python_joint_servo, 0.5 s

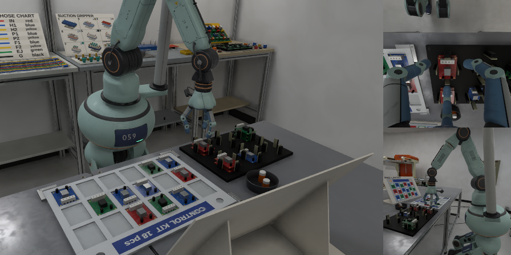R joints -23 12 128 -9 30 -33, 315 140 73, 0 0 -100, 46 89 0, 73, tips 0 -45 147, 38 22 147, -39 22 147. Torso joints 187. Base. Camera 1119 -483 528, -74 54 -40, 57 82 5
arm.servo_j([-0.396, 0.202, 2.239, -0.150, 0.532, -0.578])
arm.gripper.move(0.073)
arm.move_thumb(0.000, -0.045, 0.147)
arm.move_index(0.038, 0.022, 0.147)
arm.move_middle(-0.039, 0.022, 0.147)
torso.move(0.187)
base.move(0.000, 0.000, 0.000)

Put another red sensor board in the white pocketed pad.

arm.servo_j([-0.396, 0.208, 2.246, -0.148, 0.513, -0.581])
arm.gripper.move(0.074)
arm.move_index(0.039, 0.023, 0.147)
arm.move_middle(-0.040, 0.023, 0.147)
